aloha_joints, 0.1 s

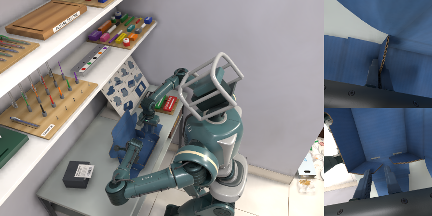R joints 80 38 -89 113 81 -87 -15, 399 -118 835, 0 1 -100, 100 0 0, 28. L joints 79 35 -102 113 54 -74 84, 442 108 774, 33 0 -94, -2 -100 0, 3. Torso joints 325. Base. Camera -53 819 1984, 27 -68 -68, -93 -36 -1
[1.370, 0.617, -1.778, 1.973, 0.945, -1.299, 1.475, 0.02, 1.399, 0.664, -1.560, 1.968, 1.414, -1.527, -0.269, 0.25, 0.325, 0.000, 0.000, 0.000]

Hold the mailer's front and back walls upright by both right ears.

[1.365, 0.611, -1.782, 1.954, 0.957, -1.296, 1.463, 0.03, 1.387, 0.647, -1.566, 1.913, 1.401, -1.512, -0.305, 0.25, 0.324, 0.000, 0.000, 0.000]
